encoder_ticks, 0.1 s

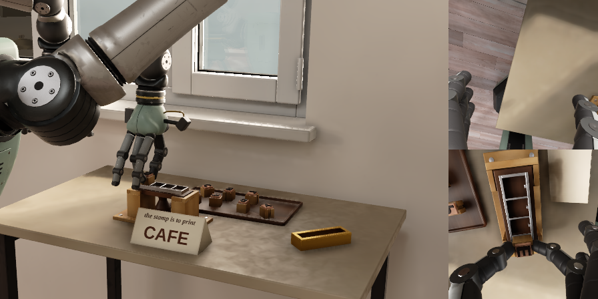R joints -32 136 37 128 -61 29 -4, 414 -261 96, -6 3 -100, -97 24 6, 21, tips 0 -20 144, 23 77 145, 0 18 146, -23 79 145. L joints 128 4 -117 86 -69 39 -100, 538 -1 151, 0 0 -100, 0 -100 0, 126, tips 0 76 145, 23 -74 147, 0 -74 147, -23 -74 147. Torso joints 565. Camera -778 -679 461, 95 20 -24, 22 -98 2
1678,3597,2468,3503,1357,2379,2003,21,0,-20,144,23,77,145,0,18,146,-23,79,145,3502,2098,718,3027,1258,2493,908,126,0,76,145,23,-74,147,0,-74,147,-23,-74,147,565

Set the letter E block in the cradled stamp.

1678,3596,2466,3503,1358,2377,2002,22,0,-21,144,23,77,145,0,19,146,-23,79,145,3502,2098,718,3027,1258,2493,907,126,0,76,145,23,-74,147,0,-74,147,-23,-74,147,565
